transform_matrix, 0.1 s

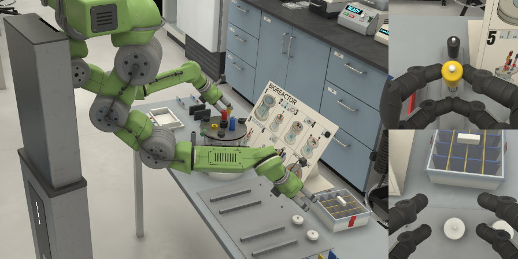R 531 -427 106, 66 -6 -75, -10 -100 0, 50, tips 19 -33 147, 18 33 147, -18 33 146, -18 -33 147. L 663 134 143, 65 -12 -75, -18 -98 0, 13, tips 19 13 145, 18 -16 146, -18 -5 141, -18 4 141. Base. Camera -481 -1223 1033, 51 71 -49, 82 -57 3
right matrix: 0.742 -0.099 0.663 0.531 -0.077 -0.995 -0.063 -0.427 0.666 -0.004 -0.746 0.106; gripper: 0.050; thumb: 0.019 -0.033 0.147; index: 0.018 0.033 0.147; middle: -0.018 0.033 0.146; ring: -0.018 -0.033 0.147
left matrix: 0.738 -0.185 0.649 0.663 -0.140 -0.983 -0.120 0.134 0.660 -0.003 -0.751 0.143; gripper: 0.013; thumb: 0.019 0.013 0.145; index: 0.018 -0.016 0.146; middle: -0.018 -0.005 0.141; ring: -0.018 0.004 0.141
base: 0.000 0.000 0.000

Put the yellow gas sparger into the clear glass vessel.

right matrix: 0.742 -0.099 0.663 0.531 -0.077 -0.995 -0.063 -0.427 0.666 -0.005 -0.746 0.106; index: 0.018 0.034 0.146; middle: -0.018 0.032 0.146
left matrix: 0.738 -0.185 0.649 0.662 -0.141 -0.983 -0.120 0.134 0.660 -0.002 -0.751 0.171; gripper: 0.000; thumb: 0.019 -0.011 0.133; index: 0.018 0.022 0.124; middle: -0.018 0.018 0.127; ring: -0.018 -0.019 0.127
